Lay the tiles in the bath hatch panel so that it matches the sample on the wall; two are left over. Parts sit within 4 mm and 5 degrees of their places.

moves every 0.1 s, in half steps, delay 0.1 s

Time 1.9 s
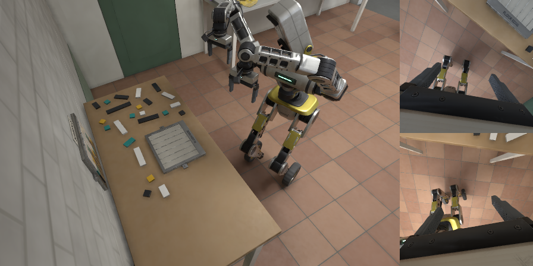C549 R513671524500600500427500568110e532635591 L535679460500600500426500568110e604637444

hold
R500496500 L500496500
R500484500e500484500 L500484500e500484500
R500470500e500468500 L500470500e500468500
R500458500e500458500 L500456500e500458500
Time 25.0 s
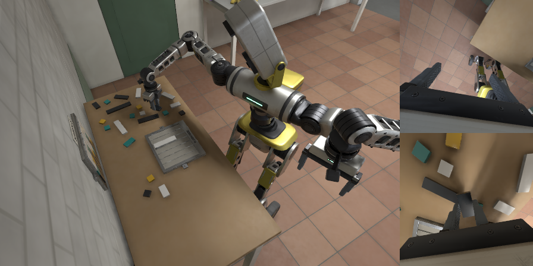C549 R423729502499600501544500590029e477655545 L572651336500600500428500570110e634629349

R580500383499458498500
R578500384499460498500
R578502384499460498500
R578500384499458498500
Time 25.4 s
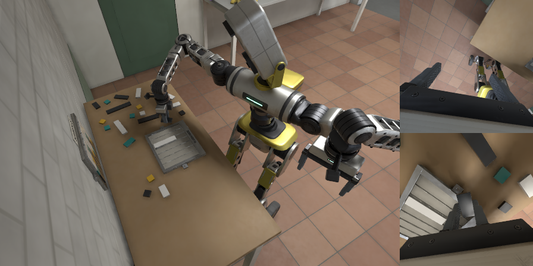C549 R442729474500600500510500599029e467657539 L572651336500600500428500570110e634629349

R578500384499458498500
R578504384500460500500e416538388
R578508384500460500500e423536366
R573512391498462501500e440532364
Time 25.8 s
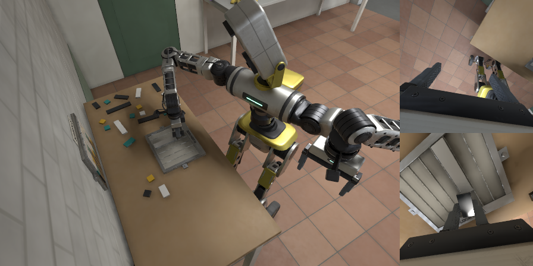C549 R459729449500600501480499598029e450665519 L572651336500600500428500570110e634629349

R566518404499466498500
R548520431499474498500
R528516459499484498500
R512510480
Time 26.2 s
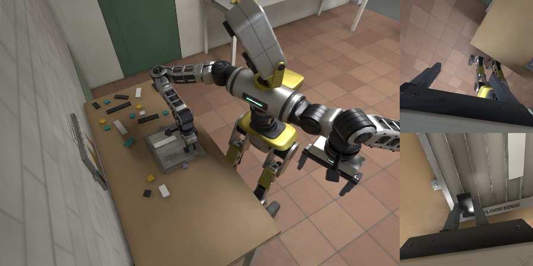C549 R472733429500600501456499590029e440671493 L572651335500600500428500570110e634629349

R504504494498498501500
hold
hold
R498508501
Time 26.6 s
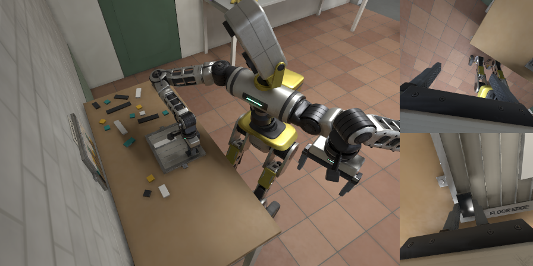C549 R474734426500600500453500588029e440673490 L572651335500600500428500570110e634629349

R498516501
R498520501
R500516500
R499508498
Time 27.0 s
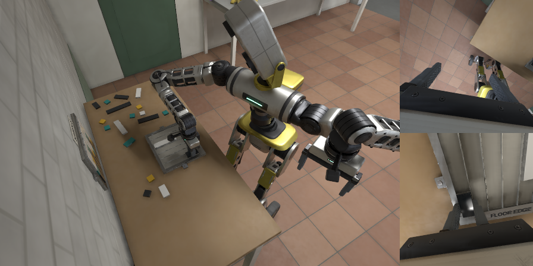C549 R474737426500600500453500588029e440674490 L572651335500600500428500570110e634629349

hold
R500502500
hold
R500502500502500499510
R500502500502500499509
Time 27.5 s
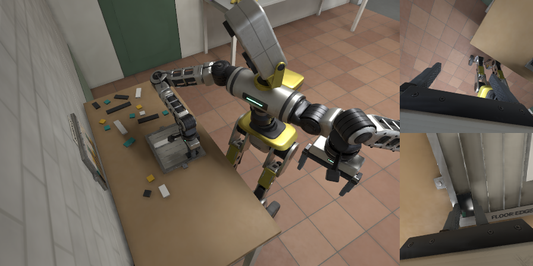C549 R474738426500600500453500588029e440674490 L572651336500600500428500570110e634629349

hold
hold
R500498500
R500488500
R499474503498500501508
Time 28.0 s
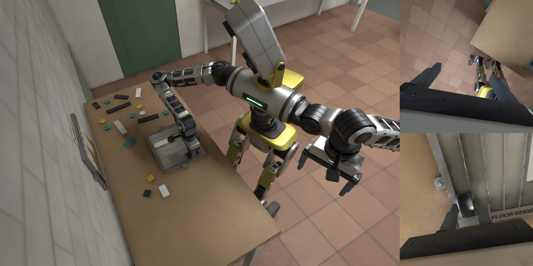C549 R474738426500600501453499588038e440674489 L572651336500600500428500570110e634629349

R493466513
R484464530500498500500
R468472556
R456482581500496500500
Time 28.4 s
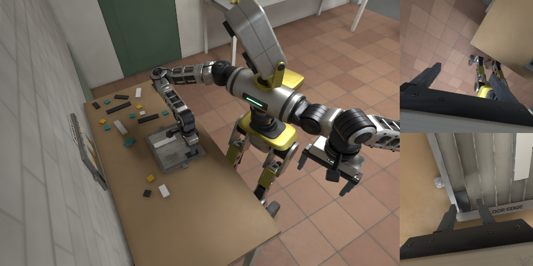C549 R472731429500600500453500588046e440671494 L572651335500600500428500570110e634629349

R446492601500494500500
R442496612502492499500
R441498615502494499500
R441500613500494500500
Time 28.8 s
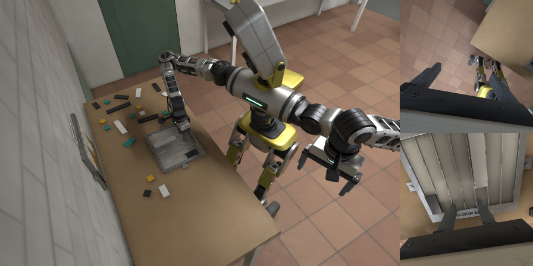C549 R461729450500600500449500586046e450664521 L572651336500600500428500570110e634629349

R441500613500494500500
R441500615501494502500e592472575
R441502615501492502500e585480558
R442506612500492500500e574482544
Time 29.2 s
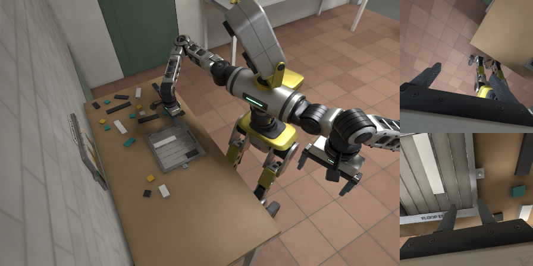C549 R448729474500600500446500584046e470657541 L572651335500600500428500570110e634629349

R447508608502494499500e554484527
R454510595503494501500e541490519
R465512569
R479510542
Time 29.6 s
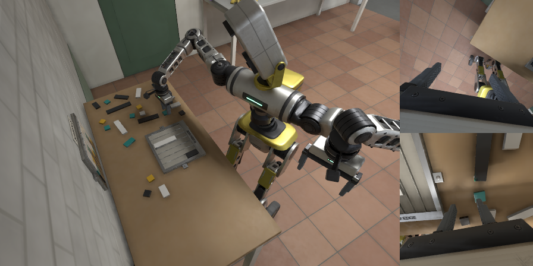C549 R437730497501600500442500581046e483653548 L572651336500600500428500570110e634629349

R489506519500498500500
hold
hold
hold
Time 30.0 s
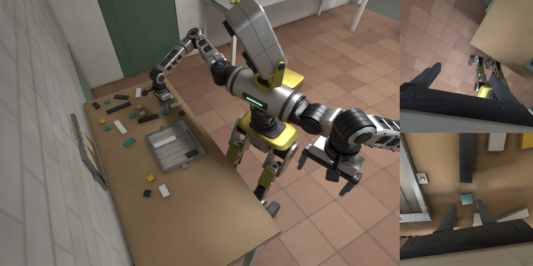C549 R434732503500600500440500580046e485653549 L572651335500600500428500570110e634629349

R500516500501506502500
R498534501501512502500
R497538499500510500500
R499532498
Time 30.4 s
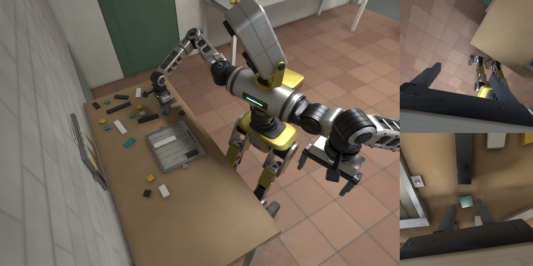C549 R434735503500600500444500583046e483653548 L572651335500600500428500570110e634629349

R500520500
R500510500500500500477
hold
hold
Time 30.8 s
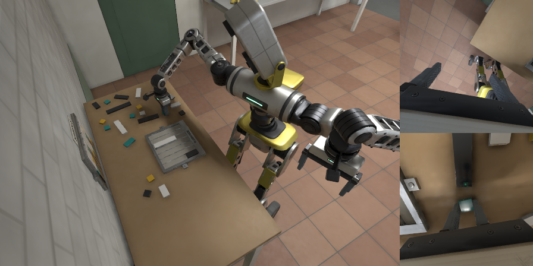C549 R434740503500600500446500584029e481654547 L572651335500600500428500570110e634629349

hold
hold
R500500500500500500490
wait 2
R500488500
R501474497
R506460486
R511454470
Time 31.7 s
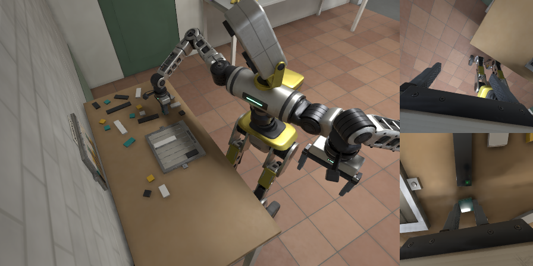C549 R434738503500600500446500584029e482653548 L571651336500600500428500570110e634629349

R520462438500502500500e487510496
R532476408500504500500e462518483
R538488389502504499500
R542494383501504497500
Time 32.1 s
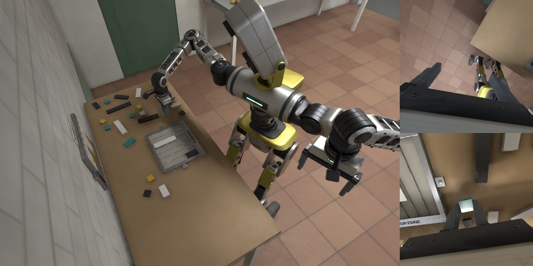C549 R438730490499600500447499585029e479655546 L572651336500600500428500570110e634629349

R542498378499504498500
R543502377
R543502377498504501500
R543500377498506501500e415528395
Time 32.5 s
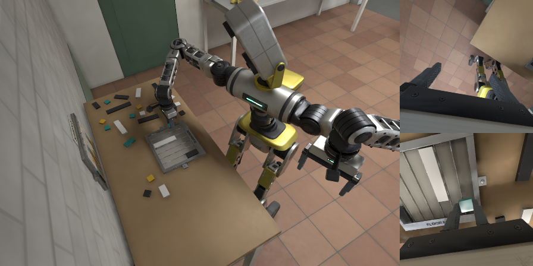C549 R447729464500600501449499586029e460660533 L572651336500600500428500570110e634629350

R543504377
R542508378499504498500
R541516385499504498500
R536518399
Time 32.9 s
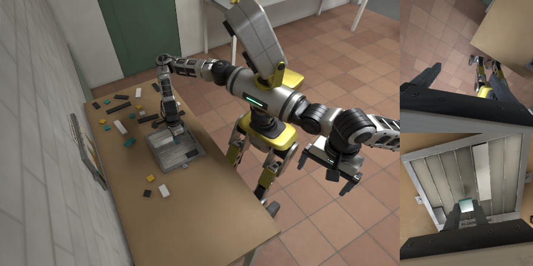C549 R455730441500600501451499587029e444667508 L572651336500600500428500570110e634629349

R527518426498502501500e484514414
R516516456e493506450
R505508479e498506479
hold
